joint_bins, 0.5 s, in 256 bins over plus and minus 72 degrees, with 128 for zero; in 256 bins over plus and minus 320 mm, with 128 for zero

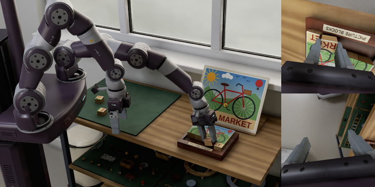R joints -22 20 1 131 0 28 22, 342 -75 251, 0 0 -100, 0 100 0, 94. L joints -3 75 14 40 8 36 65, 665 138 64, 26 -10 -96, -89 35 -28, 35. Torso joints 749. Base. Camera 739 -1333 1085, -21 85 -48, 98 21 -6

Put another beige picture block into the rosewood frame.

128 128 128 128 128 128 128 255 128 132 127 126 128 127 128 130 128 128 128 128
